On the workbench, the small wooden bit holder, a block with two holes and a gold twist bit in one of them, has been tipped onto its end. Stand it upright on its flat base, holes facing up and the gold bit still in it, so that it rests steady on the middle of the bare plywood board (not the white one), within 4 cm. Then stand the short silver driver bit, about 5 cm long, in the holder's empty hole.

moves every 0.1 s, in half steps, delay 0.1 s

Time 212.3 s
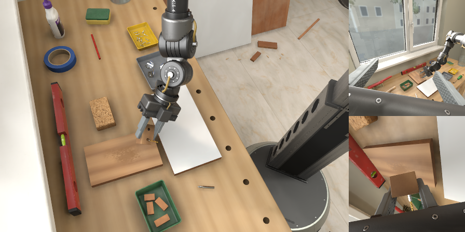C559 R479691340457574448583555510039e502581404 L619566268403507524525527593110e745555229

R456496473454552473500
R456496475455552471500
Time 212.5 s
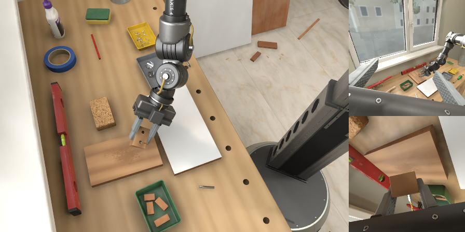C559 R475690337455571445588546487039e502584404 L619566268403507524525527593110e745555229

R456494477455552471500
R458496477457552471500
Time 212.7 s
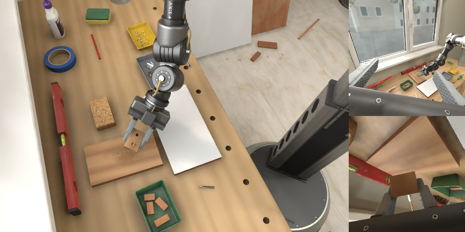C559 R469690334451566443587531461039e503588405 L619566268403507524525527593110e745555229

R460500478458550473500
R461508478462546476500
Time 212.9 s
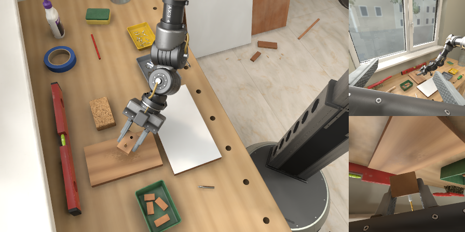C559 R466690333448563442582519447039e503590405 L619566268403507524525527593110e745555229

R472528486473532482500
R483548493484520489500
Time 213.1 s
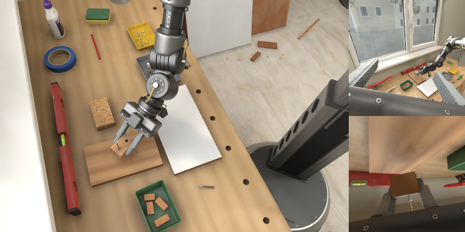C559 R462691331444560443575506434039e504594404 L619566268403507524525527593110e745555229

R492552498493508496500
R498544500
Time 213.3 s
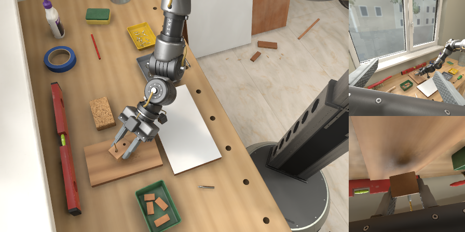C559 R461697330443559443571500430039e506603404 L619566268403507524525527593110e745555229

R500524500
R502510500500500500500
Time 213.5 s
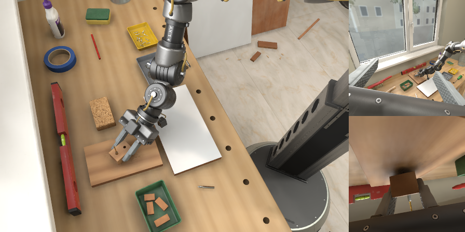C559 R461700330443559443571500430039e507606404 L619566268403507524525527593110e745555229

hold
hold
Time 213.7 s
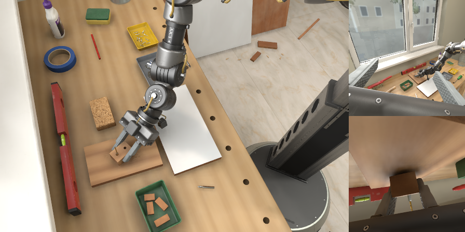C559 R461701330443559443571500430039e507607404 L619566268403507524525527593110e745555229

R500500500
R500506500
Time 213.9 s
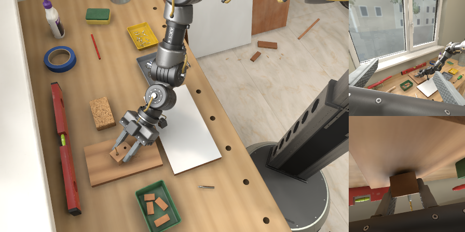C559 R461701330443559443571500430039e507607404 L619566268403507524525527593110e745555229

R500510500
R500512500
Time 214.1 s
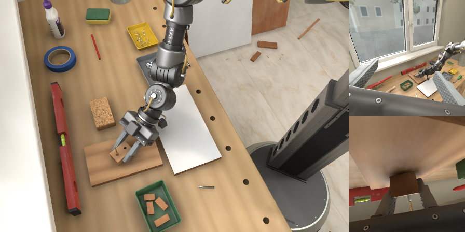C559 R461701330443559443571500430039e507607404 L619566268403507524525527593110e745555229

R500500500
hold
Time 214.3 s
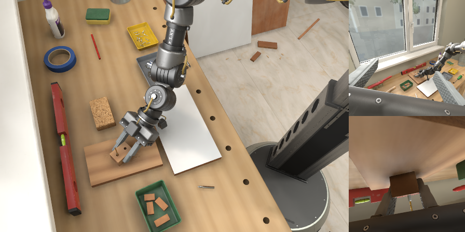C559 R461702330443559443571500430039e507608404 L619566268403507524525527593110e745555229

R500500500
hold
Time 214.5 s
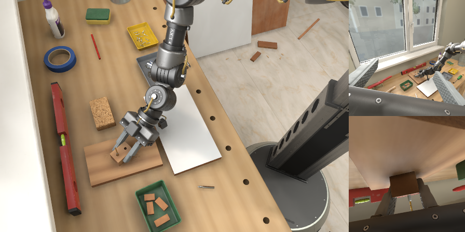C559 R461702330443559443571500430039e507608404 L619566268403507524525527593110e745555229

hold
hold
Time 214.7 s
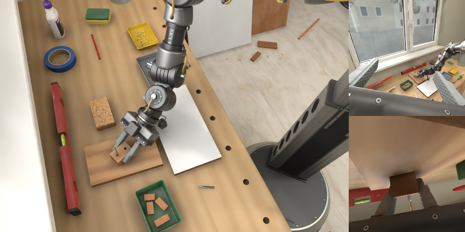C559 R461702330443559443571500430039e507608404 L619566268403507524525527593110e745555229

R500500500500500500517
hold
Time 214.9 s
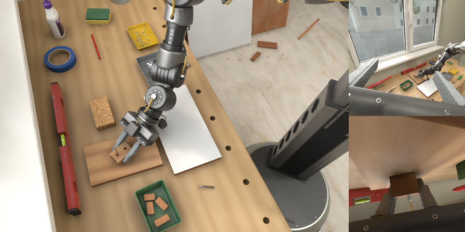C559 R461702330443559443571500430039e507608404 L619566268403507524525527593110e745555229

hold
hold
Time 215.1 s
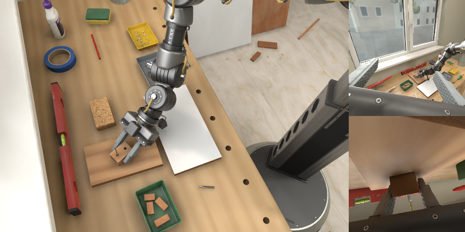C559 R461702330443559443571500430050e507608404 L619566268403507524525527593110e745555229

hold
hold
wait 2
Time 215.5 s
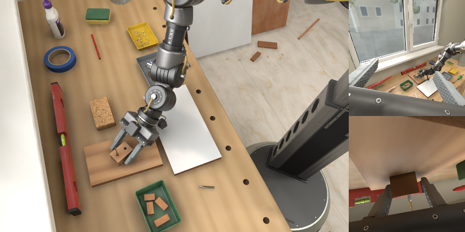C559 R461702330443559443571500430056e507608404 L619566268403507524525527593110e745555229

R507486505
R514472513
R524448525
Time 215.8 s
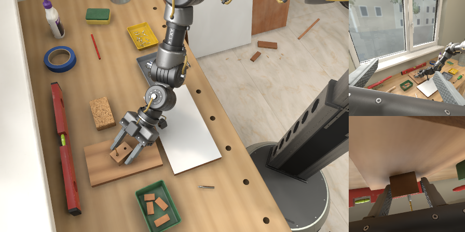C559 R461700330443559443571500429056e507605404 L619566268403507524525527593110e745555229

R533434531500500498500
R538426524504502493500
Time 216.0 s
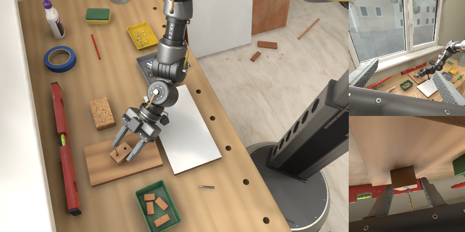C559 R463697332443559443571500429056e506602405 L619566268403507524525527593110e745555229

R543434510507508485496
R557464491512516468500
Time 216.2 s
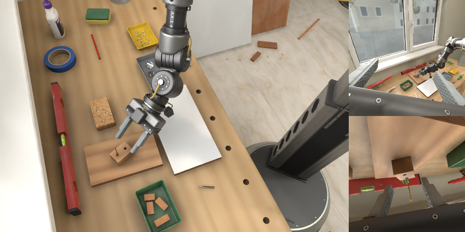C559 R467690335444560443571499429056e504592406 L619566268403507524525527593110e745555229

R572494475518522451493
R580514467522524441500
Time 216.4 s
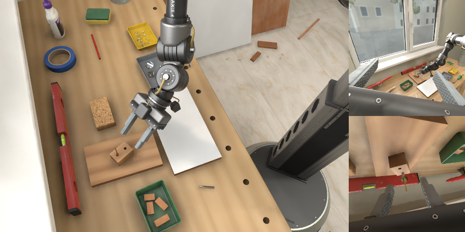C559 R471685335447567448567496426052e502584404 L619566268403507524525527593110e745555229

R580518467522526441497
R582518467524526440500
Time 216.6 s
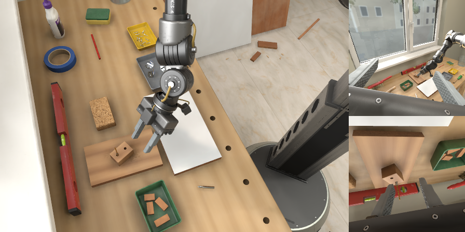C559 R479686332456579457559489420049e501581403 L619566268403507524525527593110e745555229

R584516468524528438497
R584516466524530438500
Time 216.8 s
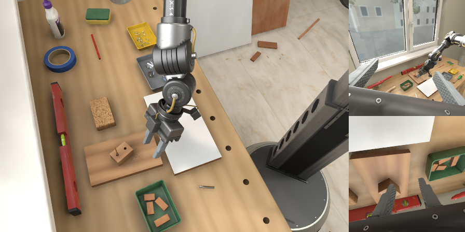C559 R487688328469589465550484415046e501585402 L619566268403507524525527593110e745555229

R589516464525530436497
R593514461527530434500
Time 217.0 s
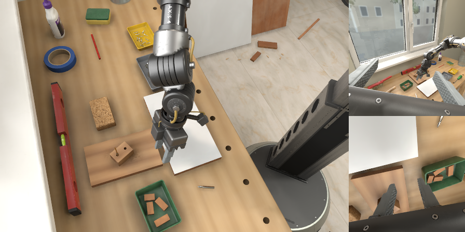C559 R495690325485595474538482409043e501594398 L619566268403507524525527593110e745555229

R591510461527528436497e503576413
R594508459525528436500e500552408
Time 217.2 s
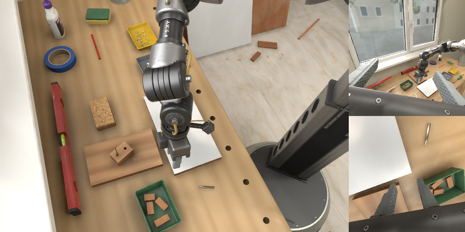C559 R503691322504598483525482405040e502603391 L619566268403507524525527593110e745555229

R594508459525528436497e498532408
R588510458524526440500e501526413
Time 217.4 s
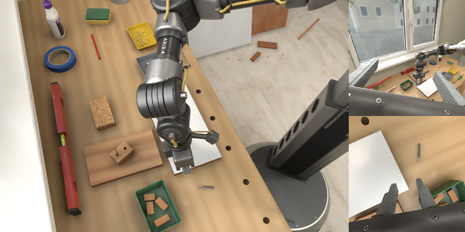C559 R512692318523597489513486402037e502609383 L619566268403507524525527593110e745555229

R573516459521524447500e506526420
R543532466514518462500e506522428
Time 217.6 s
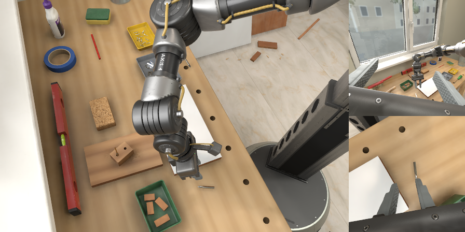C559 R521693314542591494501493400034e502611374 L619566268403507523525527593110e745555229

R514550472509510477500e508516436
R492552480e508514449
